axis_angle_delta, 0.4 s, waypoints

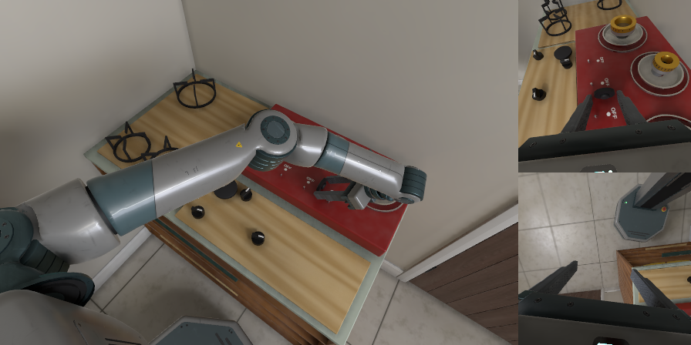R 361 -358 296, -1 0 -100, 0 100 0, 128. L 692 147 94, -13 65 -75, 98 20 0, 59. Base. Camera 256 -64 827, 36 43 -83, 77 -64 0

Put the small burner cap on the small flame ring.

right position: 0.0 0.1 0.0
left position: -0.2 0.7 0.8; rotation: -0.98 -0.18 -0.01 29.9
base: 0.0 0.0 0.0
